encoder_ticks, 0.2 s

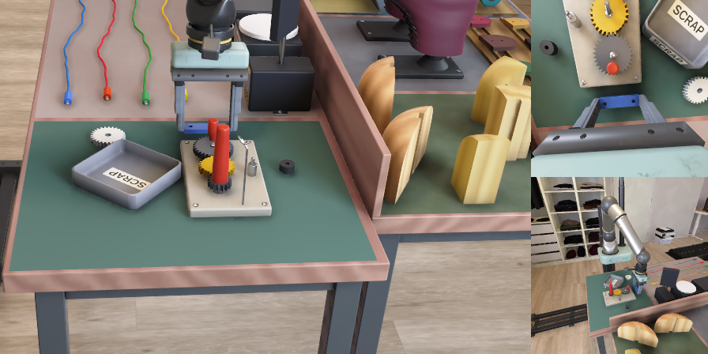R joints 12 41 28 103 -34 46 125, 554 59 27, 0 -10 -99, -100 0 0, 69. Torso joints 453. Camera 426 -1066 642, 17 83 -53, 99 -15 8
2183,2513,2367,3217,1664,2575,3473,69,453

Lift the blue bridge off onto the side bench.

2180,2519,2362,3217,1661,2568,3476,59,453
